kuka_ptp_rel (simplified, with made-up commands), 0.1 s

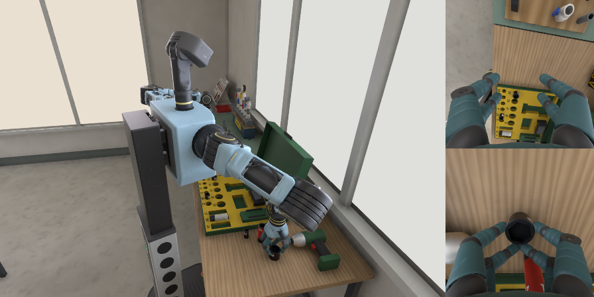R joints 73 77 -124 127 -129 55 82, 271 -292 37, 0 0 -100, -95 31 0, 37, tips 19 -26 131, 19 27 131, -19 8 126, -19 -8 126. L joints 80 103 -86 123 88 -83 -169, 334 429 236, 1 0 -100, 99 -17 1, 61, tips 18 39 131, 19 -39 131, -19 -39 131, -19 39 131. Torso joints 777. Base. Camera -221 -790 812, 42 79 -45, 88 -48 -1

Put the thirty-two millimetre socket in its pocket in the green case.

R: PTP_REL {A1 1.60, A2 1.93, A3 1.16, A4 2.20, A5 2.53, A6 2.52, A7 -1.80}
R: GRIP(20.9)
R: SET_thumb({thumb_x 0.0, thumb_y 3.0, thumb_z -2.0})
R: SET_index({index_x 0.0, index_y -4.0, index_z -4.0})
R: SET_middle({middle_x 0.0, middle_y -4.5, middle_z -3.1})
R: SET_ring({ring_x 0.0, ring_y 4.5, ring_z -3.1})
L: PTP_REL {A1 0.00, A2 0.08, A3 -0.01, A4 0.05, A5 0.00, A6 0.03, A7 -0.03}
L: GRIP(61.8)
